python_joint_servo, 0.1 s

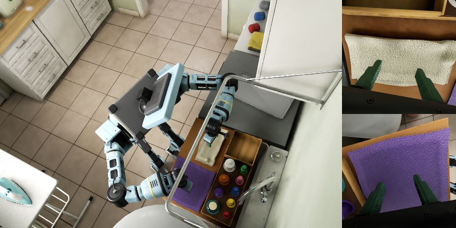R joints 133 38 -94 101 -80 91 -43, 515 -174 106, 0 0 -100, -96 -27 0, 56. L joints 123 40 -85 115 95 -95 82, 451 153 81, 0 0 -100, 12 -99 0, 67. Torso joints 360. Base. Camera 879 -318 1596, -43 25 -87, 72 68 -16
right.servo_j([2.320, 0.664, -1.643, 1.761, -1.390, 1.595, -0.754])
right.gripper.move(0.056)
left.servo_j([2.151, 0.696, -1.477, 2.012, 1.658, -1.666, 1.438])
left.gripper.move(0.067)
torso.move(0.360)
base.move(0.000, 0.000, 0.000)

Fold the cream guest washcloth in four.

right.servo_j([2.320, 0.722, -1.643, 1.782, -1.396, 1.603, -0.790])
right.gripper.move(0.060)
left.servo_j([2.150, 0.679, -1.488, 2.005, 1.651, -1.655, 1.560])
